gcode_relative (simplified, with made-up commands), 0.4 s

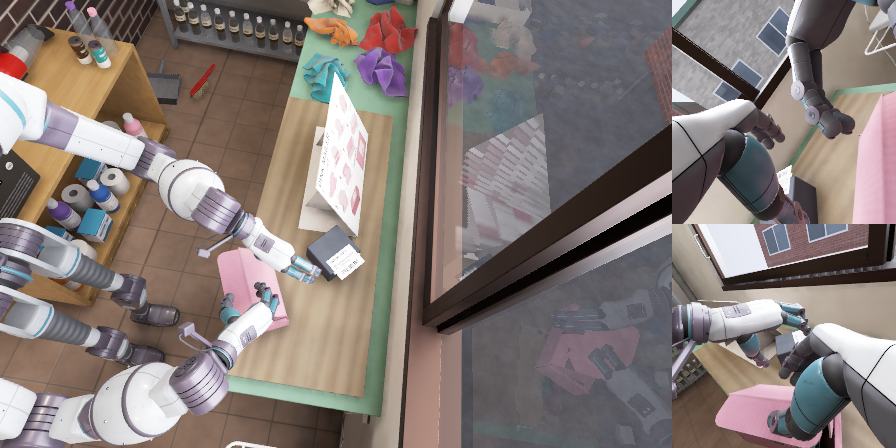R 570 26 1022, -36 65 -67, 88 47 -3, 49, tips 21 23 153, 30 93 155, 6 93 155. L 666 129 1002, 40 15 -90, -85 42 -31, 104, tips 21 4 153, 30 -120 155, 6 -120 154. Base. Camera 730 -200 1949, 3 44 -90, 98 16 11

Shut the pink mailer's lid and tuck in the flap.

T1 G91 G1 X0.2 Y0.3 Z-5.7 A-0.4 B0.2 C-0.3 S49.8
T2 G91 G1 X10.0 Y0.2 Z-31.6 A-2.8 B10.1 C-11.9 S103.8
